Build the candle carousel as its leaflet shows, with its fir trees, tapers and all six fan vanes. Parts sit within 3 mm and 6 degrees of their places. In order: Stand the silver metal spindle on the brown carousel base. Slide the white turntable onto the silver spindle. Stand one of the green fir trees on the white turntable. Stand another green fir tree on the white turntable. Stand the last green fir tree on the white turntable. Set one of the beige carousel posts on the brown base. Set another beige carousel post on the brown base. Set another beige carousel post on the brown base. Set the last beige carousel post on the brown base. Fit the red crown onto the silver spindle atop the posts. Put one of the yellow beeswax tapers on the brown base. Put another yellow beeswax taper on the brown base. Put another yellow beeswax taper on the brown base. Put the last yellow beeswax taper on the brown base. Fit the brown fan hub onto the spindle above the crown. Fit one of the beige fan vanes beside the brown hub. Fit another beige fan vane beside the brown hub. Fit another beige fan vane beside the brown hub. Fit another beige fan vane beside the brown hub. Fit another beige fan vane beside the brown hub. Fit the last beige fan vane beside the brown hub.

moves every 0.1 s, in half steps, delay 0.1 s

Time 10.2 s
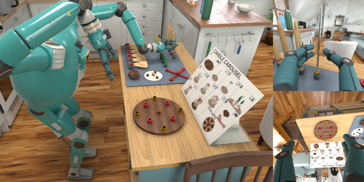C536 R475594420533594503492500600126t500425646i512574647m488574647e399569380 L564646593593500538538500407022t500520646i512481647m488481647e471594605

Lt500495500i500504500m500504500
Li500505500m500505500
Lt500494500i500505500m500505500
Lt500495500i500505500m500505500
Lt500495500i500505500m500505500
Lt500495500i500505500m500505500
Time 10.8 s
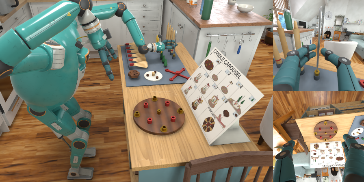C536 R475594420533594503492500600126t500425646i512574647m488574647e399569380 L564646593593500538538500407008t500513646i512487647m488487647e471594605

Lt500495500i500506500m500506500
Lt500499500i500506500m500506500
Lt500496498i500503498m500503498
Lt500492496i500504497m500504497
Lt500488494i500506496m500506496
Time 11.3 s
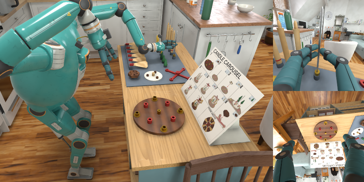C536 R475594420533594503492500600126t500425646i512574647m488574647e399569380 L564646593593500538538500407002t500510646i512491647m488491647e471594605

Lm500507497
Lt500490496i500507497
hold
hold
L500496500
L500488500
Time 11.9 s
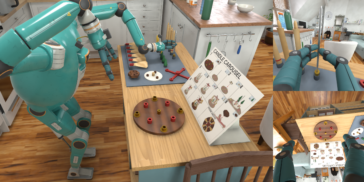C536 R475594420533594503492500600126t500425646i512574647m488574647e399569380 L564646593593500538538500407001t500509645i512491646m488491647e471594605

L500474500
L499464499
L498454491500504500500
L494450476500508500500
L488450451500514500500
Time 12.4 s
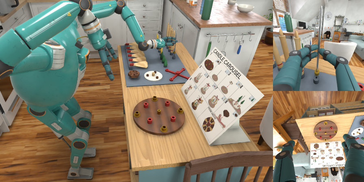C536 R475594420533594503492500600126t500425646i512574647m488574647e399569380 L564636590594500535535500406001t500509645i512491646m488491647e469586607

L480458426500522500500e495462494
L475470403500528500500e499464484
L470480388500530500500e504476480
L468488380500528500500
L468488380500528500500
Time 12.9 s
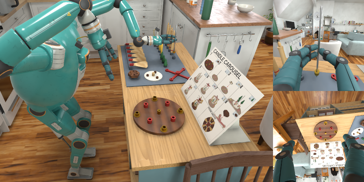C536 R475594420533594503492500600126t500425646i512574647m488574647e399569380 L557629563599500512512500401001t500509645i512491646m488491647e469579603

L468492380499528501500
L468494380499528501500
L468496377500526500500
L469496379501526501500e516496444
L469496379500528500500e514492441
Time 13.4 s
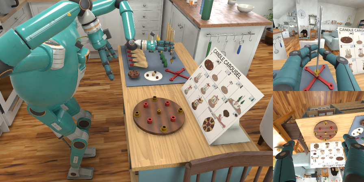C536 R475594420533594503492500600126t500425646i512574647m488574647e400569380 L549627533599501489489499401001t500509645i512491646m488491647e473578591

L468498380500528500500e512498442
L468498380500526500500
L469498379500526500500
L469498379499528501500
L469498379500528503500
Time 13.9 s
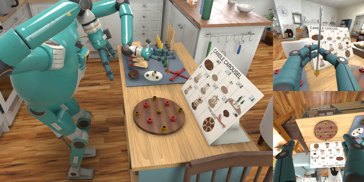C536 R475594420533594503492500600126t500425646i512574647m488574647e399569380 L539627495593501462462499407001t500509645i512491646m488491647e476579575

L468500380501526501500
L468502380500528500500
L469506381500530500500
L471508383500530500500
L472516390501528501500
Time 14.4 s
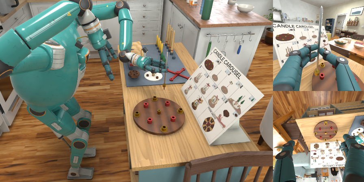C536 R475594420533594503492500600126t500425646i512574647m488574647e399569380 L531628462580502439439500420001t500509645i512491646m488491647e476583558

L475524403500528503500
L483530429499522501500
L489534456500516500500
L494528479
L499520493
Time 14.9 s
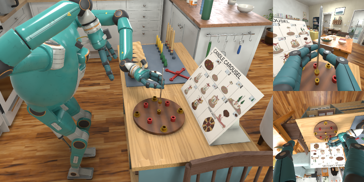C536 R475594420533594503492500600126t500425646i512574647m488574647e399569380 L526634445568503427427499432001t500509645i512491646m488491647e475593549

L500512500
L501506501
hold
L500502500
hold
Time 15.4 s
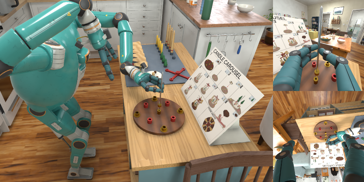C536 R475594420533594503492500600126t500425646i512574647m488574647e399569380 L526637444568503427427499432001t500509645i512491646m488491647e475594548

hold
hold
L500500503
L500502503
L501504504
L501506504
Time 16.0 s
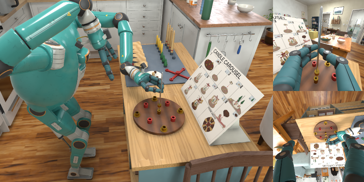C536 R475594420533594503492500600126t500425646i512574647m488574647e399569380 L526638445568503427427499432001t500509645i512491646m488491647e476594549

L500508503
L500510500
L500510500
L500510500
L500510500
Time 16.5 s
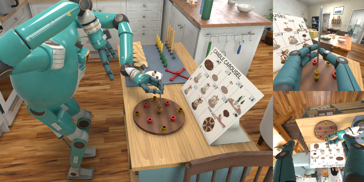C536 R475594420533594503492500600126t500425646i512574647m488574647e399569380 L526640445568503427427499432001t500509645i512491646m488491647e476596549

L500510500
L500510500
L501510499501502501500
L501510499
L500508500
